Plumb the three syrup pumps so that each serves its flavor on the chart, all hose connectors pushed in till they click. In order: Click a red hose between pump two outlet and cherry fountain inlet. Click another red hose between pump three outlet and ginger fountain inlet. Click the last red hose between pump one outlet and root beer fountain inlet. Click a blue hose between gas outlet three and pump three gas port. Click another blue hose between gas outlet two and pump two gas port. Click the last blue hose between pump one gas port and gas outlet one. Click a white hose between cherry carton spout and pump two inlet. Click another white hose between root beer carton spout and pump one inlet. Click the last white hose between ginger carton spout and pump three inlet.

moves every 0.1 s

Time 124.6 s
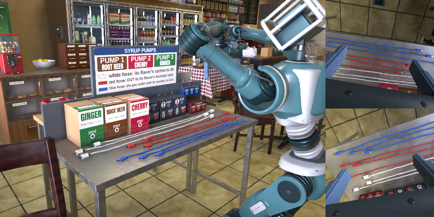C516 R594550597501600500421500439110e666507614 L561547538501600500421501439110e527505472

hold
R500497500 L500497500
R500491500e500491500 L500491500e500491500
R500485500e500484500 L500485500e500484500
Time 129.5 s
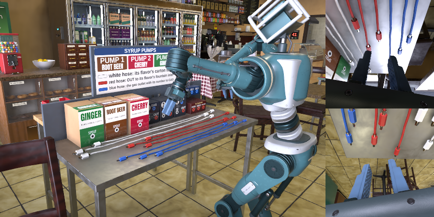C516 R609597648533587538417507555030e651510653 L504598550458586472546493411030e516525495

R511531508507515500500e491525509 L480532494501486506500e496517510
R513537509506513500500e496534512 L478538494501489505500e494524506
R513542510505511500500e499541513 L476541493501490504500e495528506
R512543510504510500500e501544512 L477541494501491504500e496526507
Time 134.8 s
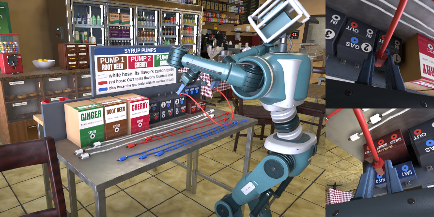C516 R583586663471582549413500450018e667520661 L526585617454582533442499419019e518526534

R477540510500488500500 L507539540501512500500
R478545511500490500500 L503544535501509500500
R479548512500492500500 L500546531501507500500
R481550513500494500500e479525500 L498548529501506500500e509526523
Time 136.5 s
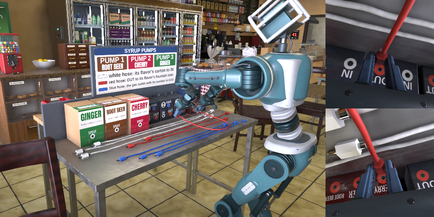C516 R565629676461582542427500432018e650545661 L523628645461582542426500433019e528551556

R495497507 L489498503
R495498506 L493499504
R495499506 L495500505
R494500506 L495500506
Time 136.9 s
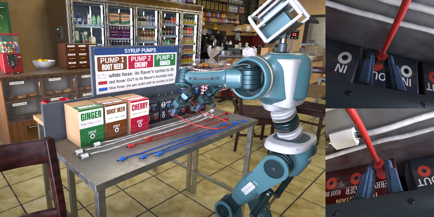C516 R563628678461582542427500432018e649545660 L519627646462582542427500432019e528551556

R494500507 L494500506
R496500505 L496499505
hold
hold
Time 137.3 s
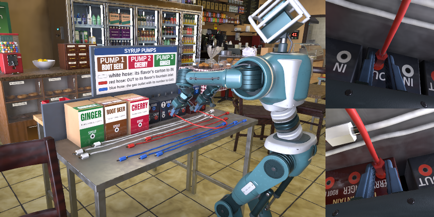C516 R561628680461582541427500432018e648545660 L518627647462583541427500432019e529552557

R495500506 L495499506
R492500509 L493499508
R492500509 L492499509
R492500510 L492499510
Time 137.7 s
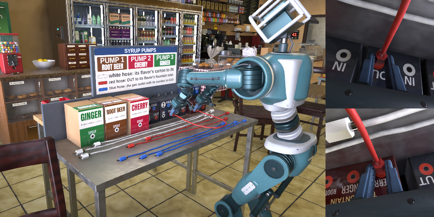C516 R560628681462583541427500432018e646546659 L517627648462583540427500432019e530552558

R492500509 L492500510
L495499507
R497500504 L497499504
R499500501 L499499502
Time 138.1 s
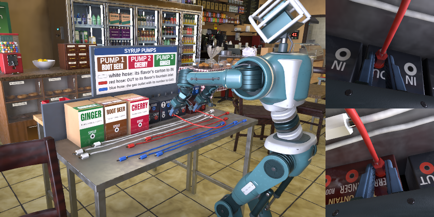C516 R559628682462583541427500432018e646546659 L516627649462583541427500432019e530552558

R501500500 L501499500
R502500498 L502499499
hold
hold
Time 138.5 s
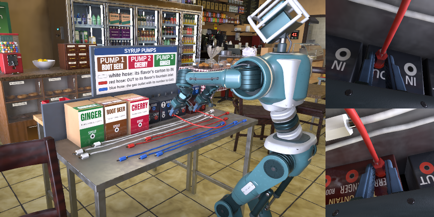C516 R559628682461582542427500432018e647546660 L516628649462582542427500432019e529552558

R502499498500500500512 L502499499500500501512
hold
hold
R500501500
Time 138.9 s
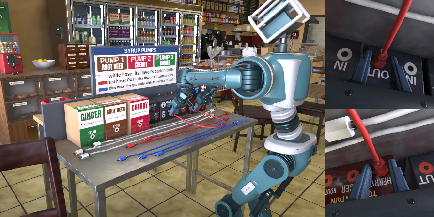C516 R560628681460582542427500432030e647545660 L517627649461582542427500432031e530552558

R500500500 L500500499
R502493498500501500500 L502493497500499500500
R505485496500503500500 L503485494500497500500
R509475492500507500500 L502475486500494500500
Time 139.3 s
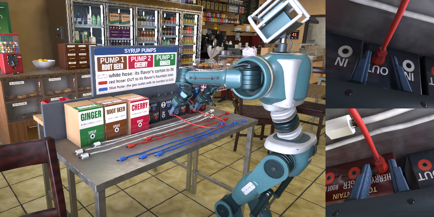C516 R561626681461582542426500433030e648543660 L517625648461582541427500431031e529550557

R513469488500510500500e508479502 L499470477500491500500
R514470487500514500500e504479500 L491472469500487500500
R514477488500517500500e498484498 L484478463500483500500
R516483487500518500500 L478483457499483499500
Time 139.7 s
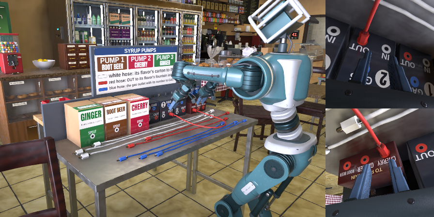C516 R567613675470582550414500449030e650535660 L514613635453582533442500418031e523542549

R518485485500518499500 L476486454499484499500
R517490485500519499500 L477490457500483500500
R514494488500519500500 L479495461500483500500
R513497490499518500500 L479498463499482500500
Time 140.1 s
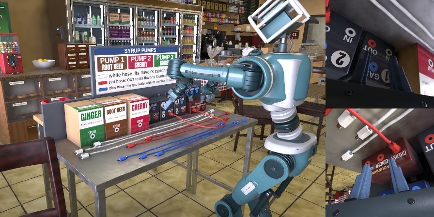C516 R574608669485582556403500475030e648533659 L505608617447582521464501407031e517538536

R512498491499518500500 L480499462499481500500
R512499490500518500500 L479499459500481500500
R512499490500518500500 L476500456500482500500
R513499489500519499500 L476501455499482500500e495496475
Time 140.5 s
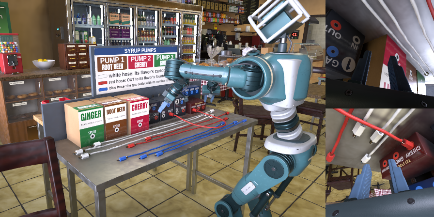C516 R580607665501582557400499502030e644533658 L496607599443582506491501400031e514538526

R514500489500519499500 L477500456499482500500
R514501488500518500500 L477499456500482500500
R513501488500518500500 L477500455500481500500
R513501488500518500500 L477501455500481500500
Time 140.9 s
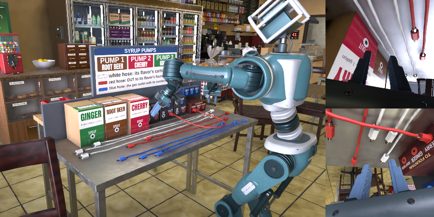C516 R585607660517582555405500530030e641535657 L486607579444582490518500402031e513537514

R513502489500518500500 L477501457500482500500
R512502489499518500500 L480501460499482500500
R511503489499518500500 L483503465499482500500
R512505488500518499500 L483508465500484500500
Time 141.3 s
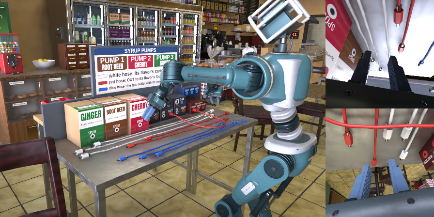C516 R591608655531582548416500554030e639537656 L477608561449582474544500410031e513539505

R514509486500518499500e494501497 L482515464500487500500
R517521482500516500500e494502497 L483524464500489500500
R519531480500514500500e495511498 L485530469500490500500
R515530484500510500500 L490527477500492500500
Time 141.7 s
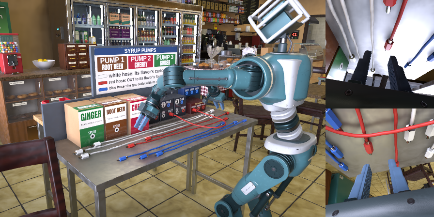C516 R598617648542582539432500573030e637540655 L470618546454582466560500420031e513543499

R508520491500506500500 L494517486500495500500
R504510496499503500500 L497508494
hold
L500500500
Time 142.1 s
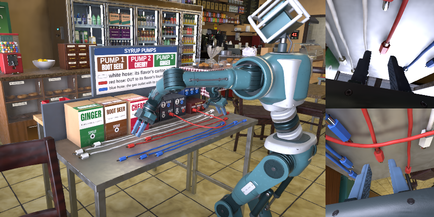C516 R600622645544582537436500577030e636543655 L468622542456582464563500423031e513544498

R500500500500500500500
R501501501500500500494 L500501499500500500494
R504506503500501500500 L499505495
R508512506500502500500 L497512490500501500500
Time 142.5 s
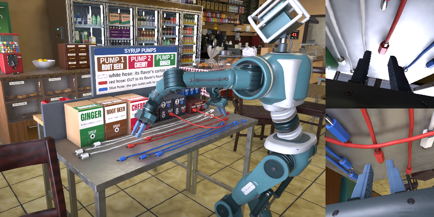C516 R602624646545582536437500578024e637544655 L468624541456582464563500422031e513545498

R512519509 L493519486
R514522511 L490523485
R511519509 L490520489
R507513506 L493514494
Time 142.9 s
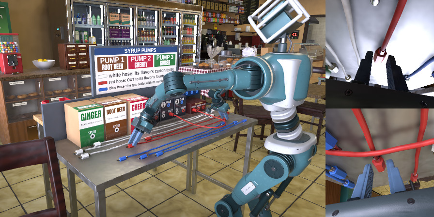C516 R606632650545582536438500578024e640548657 L464632536455582464563500422025e514548496

R503507502 L496506497
L499502499500501500500
hold
hold
R500499500500501500476 L500500500500500500476
